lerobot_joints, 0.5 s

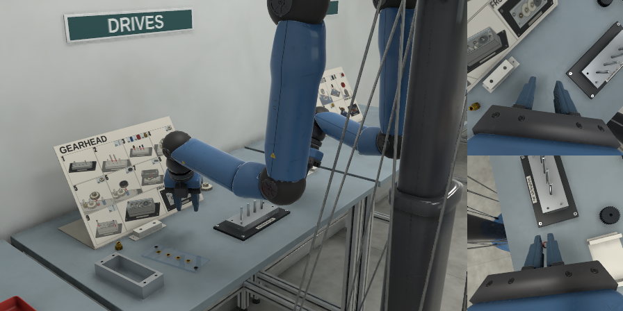R joints 21 -13 108 29 -101 79, 345 -202 80, 4 49 -87, 100 -10 0, 12. L joints 0 -2 101 19 -85 126, 475 143 95, 23 -33 -92, -82 -57 0, 38. Torso joints 805. Base. Camera -438 994 677, 62 -71 -33, -76 -65 -1
{"right_j1.pos": 20.5, "right_j2.pos": -13.2, "right_j3.pos": 107.6, "right_j4.pos": 29.0, "right_j5.pos": -101.3, "right_j6.pos": 79.0, "right_grip.pos": 13, "left_j1.pos": 0.2, "left_j2.pos": -2.0, "left_j3.pos": 101.2, "left_j4.pos": 19.4, "left_j5.pos": -85.5, "left_j6.pos": 125.6, "left_grip.pos": 40, "t1.pos": 804.7, "forward.pos": 0.0, "left.pos": 0.0, "turn_left.pos": 0.0}

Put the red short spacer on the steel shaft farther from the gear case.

{"right_j1.pos": -4.0, "right_j2.pos": -9.6, "right_j3.pos": 108.0, "right_j4.pos": 30.1, "right_j5.pos": -94.4, "right_j6.pos": 99.0, "right_grip.pos": 7, "left_j1.pos": 13.1, "left_j2.pos": 3.3, "left_j3.pos": 93.1, "left_j4.pos": 17.6, "left_j5.pos": -76.8, "left_j6.pos": 135.0, "left_grip.pos": 40, "t1.pos": 804.7, "forward.pos": -0.1, "left.pos": 0.1, "turn_left.pos": 0.0}
